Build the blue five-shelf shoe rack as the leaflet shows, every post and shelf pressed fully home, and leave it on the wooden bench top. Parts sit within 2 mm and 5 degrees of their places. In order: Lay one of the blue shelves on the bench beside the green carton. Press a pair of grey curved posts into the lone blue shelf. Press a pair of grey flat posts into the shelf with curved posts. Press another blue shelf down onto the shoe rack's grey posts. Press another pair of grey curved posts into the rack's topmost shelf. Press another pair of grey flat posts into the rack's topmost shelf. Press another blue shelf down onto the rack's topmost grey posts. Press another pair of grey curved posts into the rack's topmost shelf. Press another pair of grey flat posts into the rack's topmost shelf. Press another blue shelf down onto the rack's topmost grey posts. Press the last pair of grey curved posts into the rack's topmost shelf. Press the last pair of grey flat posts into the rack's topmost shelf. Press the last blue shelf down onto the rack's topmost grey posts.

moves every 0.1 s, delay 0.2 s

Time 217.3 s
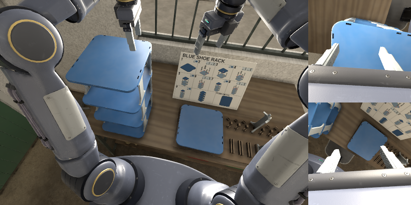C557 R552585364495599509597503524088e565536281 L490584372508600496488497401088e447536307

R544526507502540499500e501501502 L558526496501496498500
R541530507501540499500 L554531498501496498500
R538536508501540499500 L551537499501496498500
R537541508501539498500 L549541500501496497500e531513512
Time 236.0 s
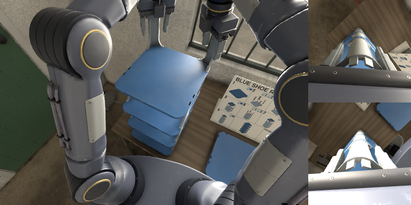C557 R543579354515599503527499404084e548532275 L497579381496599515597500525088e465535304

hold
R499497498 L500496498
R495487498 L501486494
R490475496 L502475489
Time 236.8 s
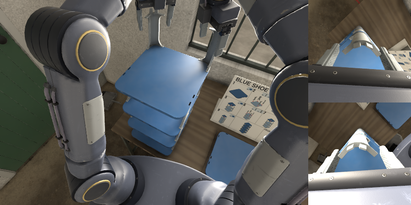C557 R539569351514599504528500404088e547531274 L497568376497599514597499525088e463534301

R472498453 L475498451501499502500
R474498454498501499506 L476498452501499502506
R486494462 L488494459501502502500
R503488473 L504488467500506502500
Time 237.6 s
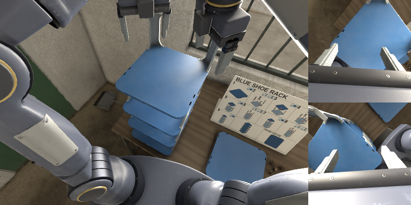C557 R536559325513599505529501404094e557527254 L495559344499599512600500507094e446527283

R559502506498498504500 L558502470496538501500
R556515512498498504500 L555516474496540501500
R553528518498498503500 L551529479496541502500
R549536520499498503500 L548537481496540502500
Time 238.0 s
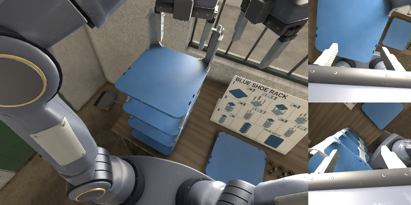C557 R563561329506600501532499405094e564527254 L521560331503600506586501448094e457528285

R546541519499498503500 L545541483497538502500
R543541517500498503500 L541540484498535502500
R535533513500498502500 L532533487498527502500
R524522508500499501500 L522522490499518501500e520506503
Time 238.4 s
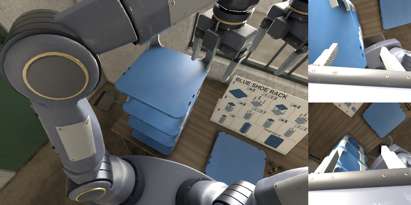C557 R582578337501600500535499406094e567529259 L540577324501600501547501412094e468530290

R510511504 L511510494500510500500e511503499
R502502500501500500500
L498499499
hold
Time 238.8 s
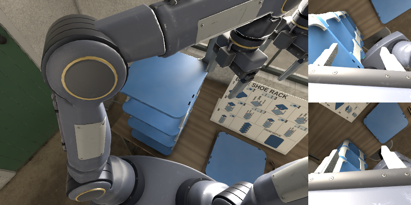C557 R587582338500600500535500407094e568530262 L545582322500600500535500406094e473532290

hold
hold
R498499500 L498499500
R497499500
hold
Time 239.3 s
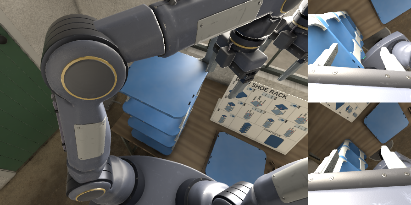C557 R587582338500600500535500406094e568530262 L545582322500600500535500406094e473532290

hold
L498500499
hold
B500499498
L499499499 B499495491
B497490480
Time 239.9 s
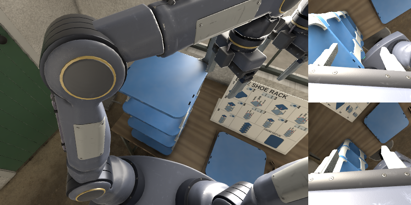C557 R587582339500600500535500406094e568530263 L544582322500600500535500406094e473532290

B494484469
B492479459
B491474450
B490470442
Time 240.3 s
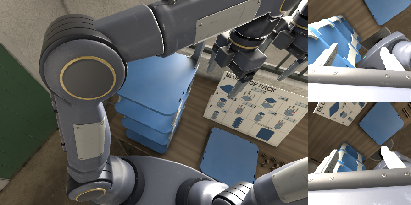C557 R587582338500600500535500406094e568530262 L544582322500600500535500406094e473532290

B488466434
B487464429
B485461423
B485459419
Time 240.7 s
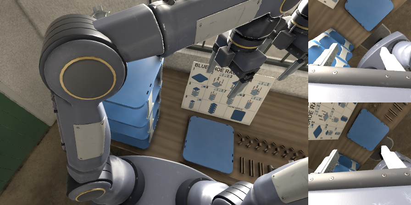C557 R586582338500600500535500406094e568530262 L544582322500600500535500406094e473532290

B484458417
B484458417
B485460422
B486461424
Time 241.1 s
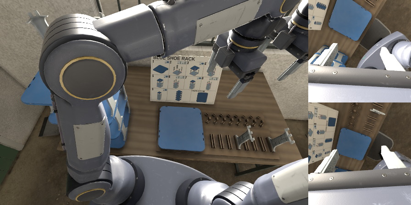C557 R586582338500600500535500406094e567530262 L544582322500600500535500406094e473532290

B486462426
B487465431
B489469440
B491473449
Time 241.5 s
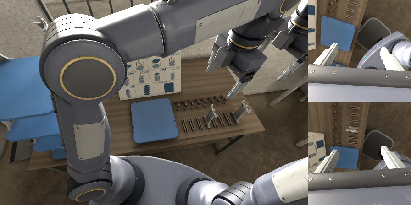C557 R586582339500600500535500406094e565530265 L544582322500600500535500406094e470532291

B493478457
B494483466
B496488476
B498493487
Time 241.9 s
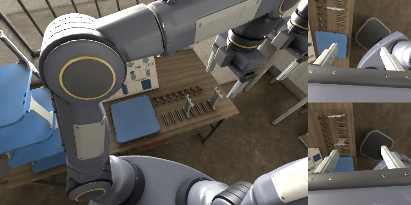C557 R586582339500600500535500406094e567530263 L544582322500600500535500406094e473532290

hold
hold
hold
hold
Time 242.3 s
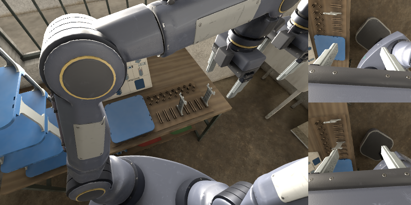C557 R586582339500600500535500407094e568530263 L544582322500600500535500407094e473532290

hold
hold
hold
R499510503 L498511504
R499523509500501500500 L497524511500501500500
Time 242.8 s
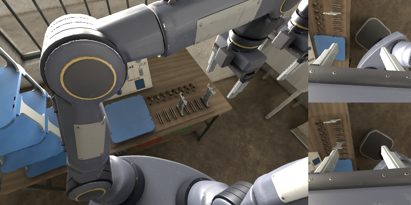C557 R586582339500600500535500406094e568530263 L544582322500600500535500406094e473532290

R495537518 L494537520
R491546525 L490546526
R489550528 L488550528
R488552529 L488552529
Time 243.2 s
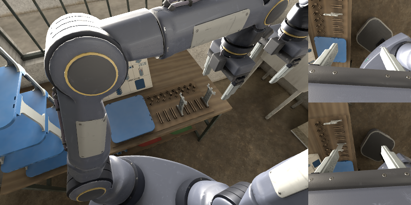C557 R585594344500600500535500406094e566532270 L543593329500600500535500406094e473533294

R489552530 L490552530
R491552530 L491551530
R493553530 L492552530
R494553531 L494553530
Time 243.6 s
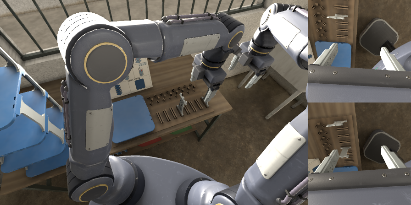C557 R582616357500600499534499406094e564538286 L539616341500600500535500406094e476537302

R496553531 L496553530
R498552530 L498552530
R500550529 L500550529
R501548527 L502548527
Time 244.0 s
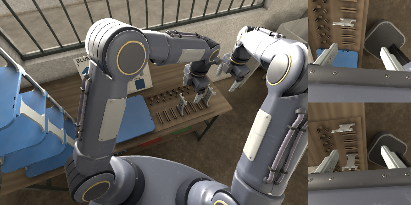C557 R580639370500600499534499406094e563551302 L537639354500600500535500406094e482547313

R502538522 L503538521
R502524514 L502525514
R501511507 L500512506
R499503502
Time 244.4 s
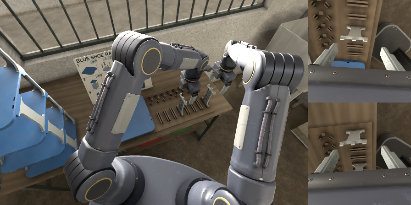C557 R581658380500600499535499406094e563564313 L538658365500600500535500406094e488558322

hold
hold
L500499500
hold
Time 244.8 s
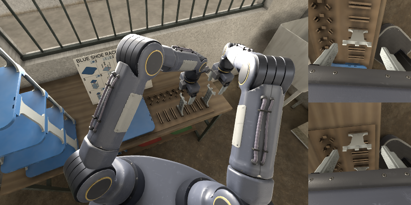C557 R581660382500600500535500406094e563565314 L538659366500600500535500406094e488558322

R500498499
R501498498
hold
hold
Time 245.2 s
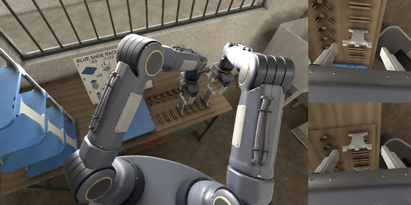C557 R581660382500600500535500406094e564565314 L538659366500600500535500406094e488559322

hold
R496510501 L497509501
R493522503 L495521502
R494533503 L496533502
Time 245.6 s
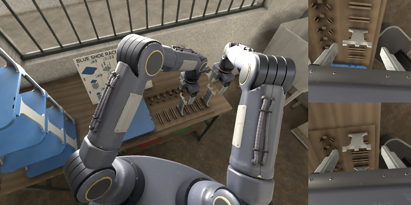C557 R581660382500600500535500406094e563566314 L538660366500600500535500406094e488559323

R497536502500500499500 L498538501
R499533499 L499535500
R499524499 L499525499
R499512499 L499512499500500499500
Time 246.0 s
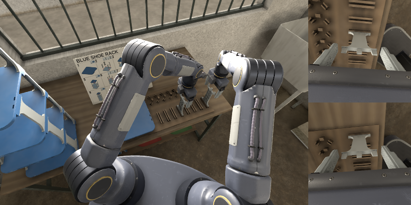C557 R579676383500600499535499406094e563574319 L537676367500600500535500406094e491567327

R500503499 L499504499
hold
R500499499500500500460 L500499499500500500460
R499499499500500500460 L499499499500500500460
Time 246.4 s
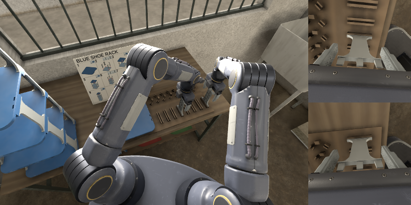C557 R580679383500600500535500406094e563576320 L537679367500600500535500406094e492569328

R499499499500500500460 L499499499500500500460
hold
R500499499500500500460 L500499499500500500460
R500499499500500500490 L500499499500500500490
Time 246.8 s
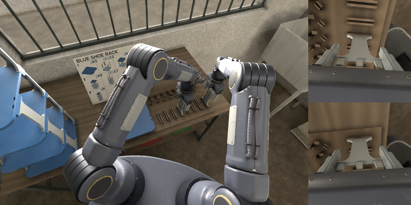C557 R579679383500600500535499406075e563576320 L537679367500600500535500406076e492569328

R499499499500500500490 L499499499500500500490
R499499499500500500490 L499499499500500500490
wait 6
L500499499
hold
hold
hold
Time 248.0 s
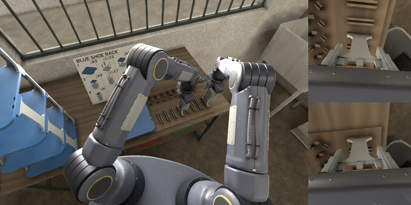C557 R580679383500600499535499406074e563576320 L537679367500600499535499406075e492569328

R499488499 L500488499
R499475499 L500475499
R499458499 L499459499e494479489
R499448498 L499448499
R499439499 L499440499
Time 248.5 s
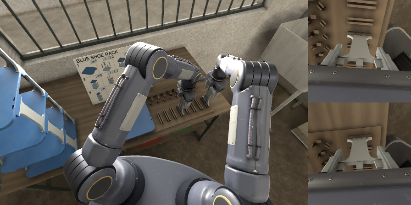C557 R580670383500600500535500406074e563571317 L537670367500600500535500406075e490563325

R499435499 L499435499
R496438495500501500500 L496438498500496500500
R493440490500504500500 L491440497500491500500
R486444480500508500500 L481444495500481500500
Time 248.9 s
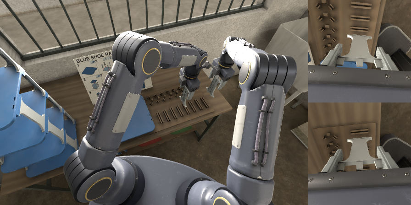C557 R579647383500600500534500406074e562559310 L537647367501600500535500406075e484552318

R479446472500512500500 L473446494500471500500
R476447466500514500500 L467448494500463500500
R476451465499515500500 L466451494499461501500
R477455466499516500500 L467454495499460501500
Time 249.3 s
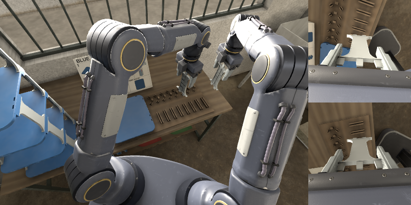C557 R573623374500600500521500402074e558544296 L529623365501600500564500423075e474541309

R478457467499516500500 L469456497500460500500
R478456466500516500500 L468457497500459500500
R477457466500516500500 L468458497500459500500
R476459466499516500500e493487468 L467458497500460500500
